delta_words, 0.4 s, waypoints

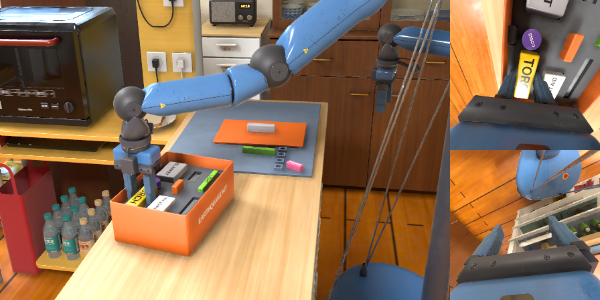R 500 626 1693, 0 100 0, -43 0 -91, 94. L -209 615 1102, 0 100 1, 93 0 -36, 37. Base. Camera 707, -1 42 91, 100 3 0

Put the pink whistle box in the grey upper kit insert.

R right 0 L right 8 up 40 away 6 cw 3 B500500500
